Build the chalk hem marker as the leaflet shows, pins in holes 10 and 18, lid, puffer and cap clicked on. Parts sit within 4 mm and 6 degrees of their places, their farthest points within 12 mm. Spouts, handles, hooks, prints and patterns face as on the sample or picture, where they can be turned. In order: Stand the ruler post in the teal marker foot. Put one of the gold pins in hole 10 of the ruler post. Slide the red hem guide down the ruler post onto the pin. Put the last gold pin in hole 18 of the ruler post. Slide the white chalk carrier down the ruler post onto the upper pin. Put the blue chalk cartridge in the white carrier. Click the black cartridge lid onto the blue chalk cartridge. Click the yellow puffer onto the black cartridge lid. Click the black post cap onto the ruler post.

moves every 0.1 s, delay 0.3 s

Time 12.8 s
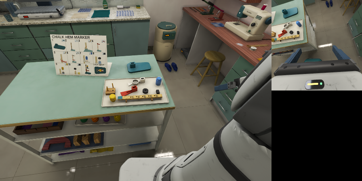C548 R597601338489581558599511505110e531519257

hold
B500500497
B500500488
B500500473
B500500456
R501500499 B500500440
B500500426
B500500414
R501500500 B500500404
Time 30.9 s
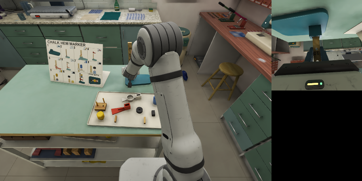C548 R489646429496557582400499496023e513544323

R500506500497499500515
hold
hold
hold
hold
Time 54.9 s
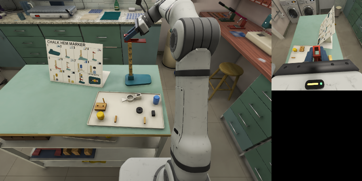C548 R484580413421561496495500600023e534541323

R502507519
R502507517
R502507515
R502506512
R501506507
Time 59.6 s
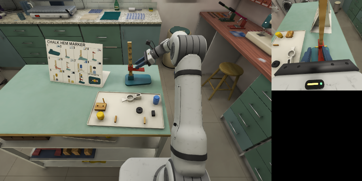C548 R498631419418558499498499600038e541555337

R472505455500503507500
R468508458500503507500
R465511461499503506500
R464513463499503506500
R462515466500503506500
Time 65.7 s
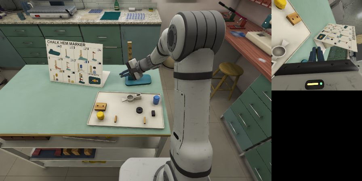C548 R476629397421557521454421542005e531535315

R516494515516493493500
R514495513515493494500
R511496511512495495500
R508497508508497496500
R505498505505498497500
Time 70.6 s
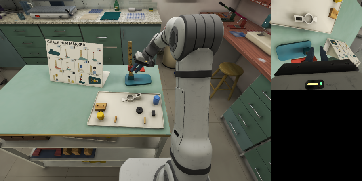C548 R495630403448585500419450470021e531538320

R502510490498485487500
R503509491498485486500
R503510491498485486500
R502510490498485487500
R503509491499485487500
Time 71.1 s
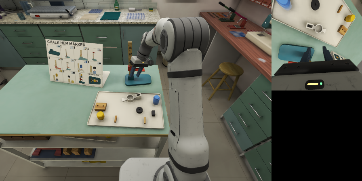C548 R496635397472595486421468448041e525541323

R503509491499485487500
R503509491498485486500
R503509492498485486500
R503508493498485487500
R503508492499485487500
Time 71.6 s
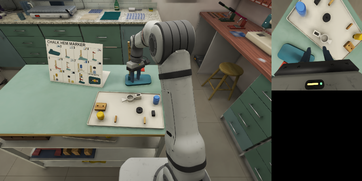C548 R497641393500598479432485428041e518543324

R503508492499485487500
R502508492498485486500
R502507493498485486500
R502507493499485487500
R503507493499485487500
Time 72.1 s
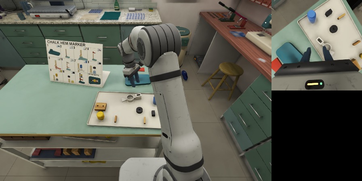C548 R499645389529594481452497413041e510546324

R503507493498485487500
R502507494498485486500
R502507494498485486500
R502507494499485487500
R501507494499485487500
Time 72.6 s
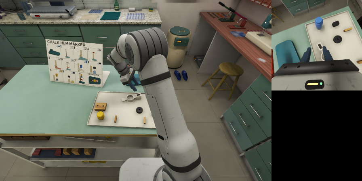C548 R500649385555583489477503403041e503548323

R501506495498485487500
R501505496498487488500
R501504496499489490500
R500503497500492493500
R500502498500495496500
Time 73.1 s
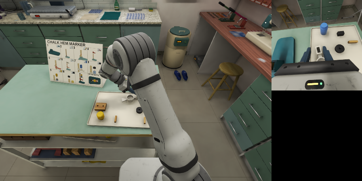C548 R501653382574567505505502400041e495551322

R500501499
hold
hold
hold
hold
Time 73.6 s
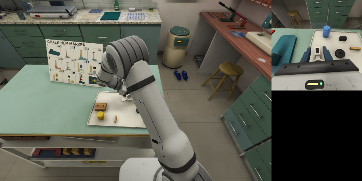C548 R501654381579560513515501401041e493552321

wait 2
R503504500
R505510501499500500500
R507515501
R507517501
R508516501
R507514501
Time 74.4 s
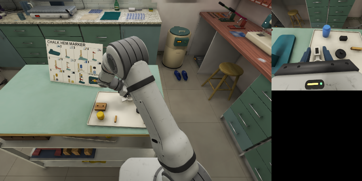C548 R503657382579560512515500401041e492553323

R505511501
R503509500
hold
hold
hold
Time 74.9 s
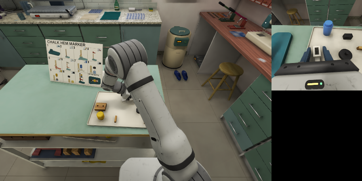C548 R506664382579560512515500401041e492557326

R500500500500500500460
hold
hold
hold
hold
hold
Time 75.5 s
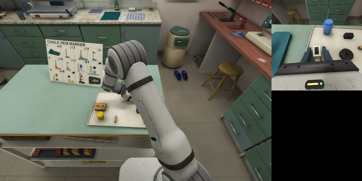C548 R506665382579560512515500401030e492557326

hold
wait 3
R500492500
R500482500
R501467500501502501500
R502457501502506502500
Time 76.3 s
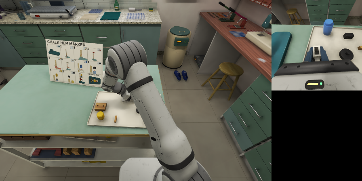C548 R506664382579560512515500401023e492557326

R502458502504511503500
R502468503505515504500
R502479504506518505500
R502485505507518506500
R503488505507518506500
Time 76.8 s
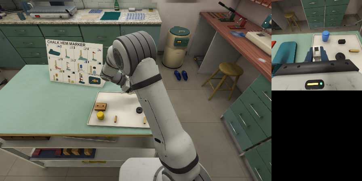C548 R506646383577563504501505400023e498548321

R502489504506518506500
R502490504506518506500
R502490505506517506500
R502490505507517506500
R501489505507518506500
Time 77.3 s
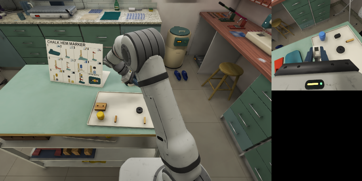C548 R507639385568572488468515407023e504547322

R501489505506518506500
R501489505506518506500
R501490505506518506500
R501489505506517506500
R501489506507517506500
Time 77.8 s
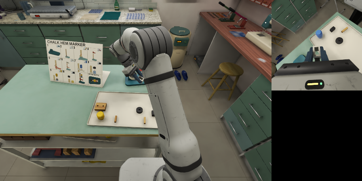C548 R508634388554581477438520424023e509546324

R501489506507518506500
R501489506506518506500
R501489507506518506500
R501489507506518506500
R500489506507517506500
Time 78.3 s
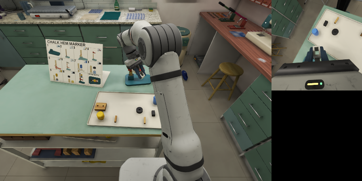C548 R508628391537589472416519450023e515545324

R500489506507517506500
R500489507506518506500
R500489507505518506500
R499488507504518506500
R498487507503518506500
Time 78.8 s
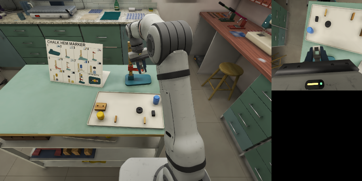C548 R509622395518595473403513482023e520542323

R497486507502519506500
R496486507501519507500
R495486507500518507500
R494485507498518507500
R493485506496518507500
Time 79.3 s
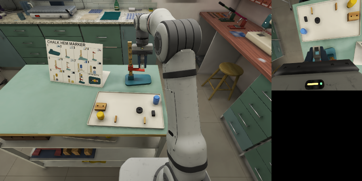C548 R507616398499597475401503515023e525541323

R492484506495518508500
R491484506495517508500
R491484506494517508500
R490484506493517508500
R490484506493517508500
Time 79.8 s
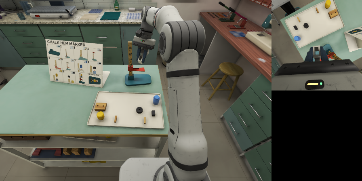C548 R504608402478594473412492546023e528544326

R491485506493517508500
R490484507493517508500
R490483507493516508500
R491483507494516508500
R491484507494517508500
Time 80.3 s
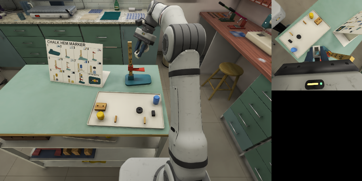C548 R499599405456585471431489572023e531546329

R491483507493517508500
R490483507493517508500
R491484508493517508500
R491483508494517508500
R491483508494517508500
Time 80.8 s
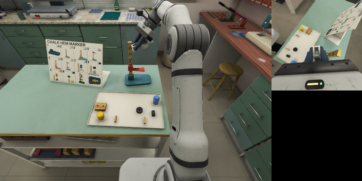C548 R494591409437574477457491590023e534546329

R491484508494516507500
R493486507494515506500
R495487506495513506500
R496491504497509504500
R497495503498505503500
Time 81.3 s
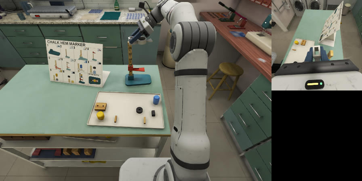C548 R489582413423563490486499599023e535543326

hold
R500499500
hold
hold
hold
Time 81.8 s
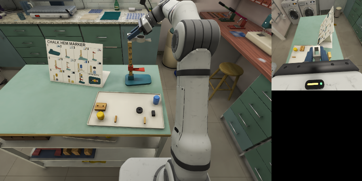C548 R488580415420559495495502600023e536542325

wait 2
R499502505
R498504512500501499500
R497507518
R497508520
R497508519
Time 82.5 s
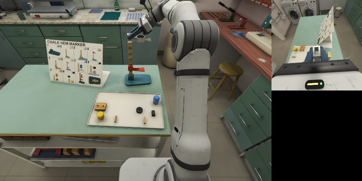C548 R487581417420560495495502600023e535544327

R497507518
R497507514
R498507511
R499507506
R499507502
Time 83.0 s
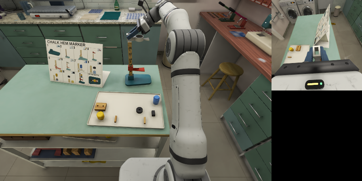C548 R486585426420560495495502600023e535553336

R500506500
R500507500
R500508500
R500507499
R500504499
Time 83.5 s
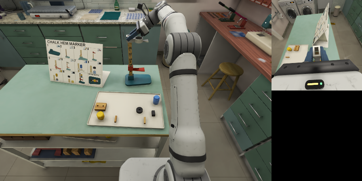C548 R486589428420560495496502600023e534555338

hold
hold
hold
R500505499
R500512499
R500522499
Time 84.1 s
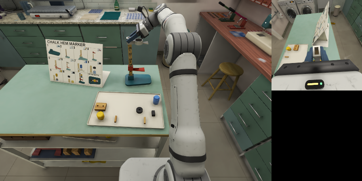C548 R486591428420560495496502600023e534555338

R501529499
R501533499
R500534499501500500500
R500533499
R500531498
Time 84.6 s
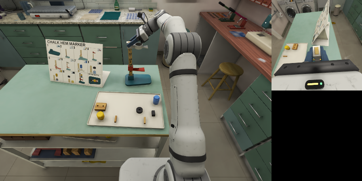C548 R486601428420560495496502600023e535556338

R500525499
R500519499
R500513499
R500508499500500500515
R501504500
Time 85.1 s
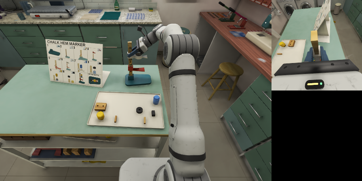C548 R485616427420559496496501600023e534558340

hold
hold
hold
hold
R506496500
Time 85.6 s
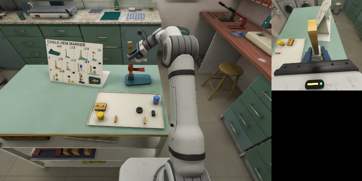C548 R486620427420559496496501600038e534558340

R513493500
R522488501
R529485500
R533484495500502500500
R535487487500505499500
R533492476500508499500
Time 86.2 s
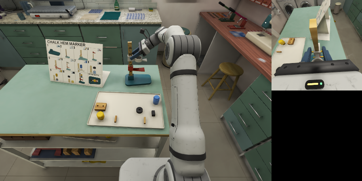C548 R492616428420560496496501600038e538558340

R529498467500511499520
R525505461500514499500
R523510458500515499500
R522517458500515499500
R521523459500514499500
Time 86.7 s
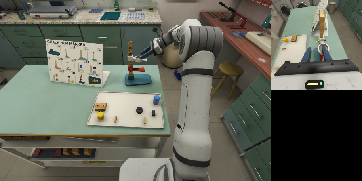C548 R509612417420560507510501600038e545542324

R520528460500513499500
R519531460500513499500
R519534462499513499500
R518535464499512499500
R517537466499511499500
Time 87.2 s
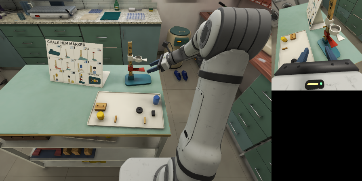C548 R520623396426561528536500593058e547530306

R516537467499511499500
R514533471500510499500
R512527477500508499500
R508519484499505499500
R505512490499503499500
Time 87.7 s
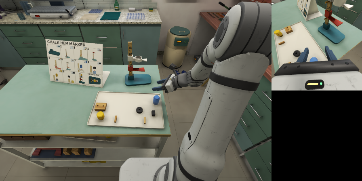C548 R529642378434562543555500583058e551529303

hold
R501502499
R500500500500500500500
hold
hold
